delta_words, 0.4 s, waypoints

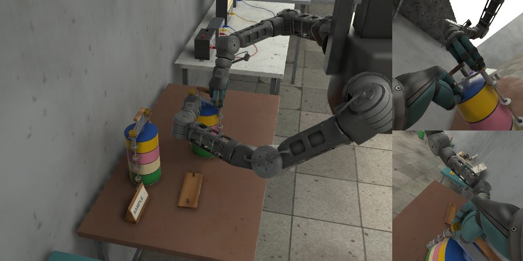R 88 851 1387, 0 100 1, -38 1 -92, 18, tips 14 31 124, 24 63 125, 6 66 125, -10 41 57. L -4 890 1385, 12 73 67, -13 68 -72, 0, tips 13 -46 120, 24 -49 125, 6 -54 127, -10 -41 63. Base. Camera 1125, -1 58 81, 100 1 0

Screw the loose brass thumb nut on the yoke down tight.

R left 1 cw 17 close 15t504524491i498489497m499486495r500501499 L right 4 down 15 near 2 tipnear 1t502505502i499504498m499509496r500500499 B500500500
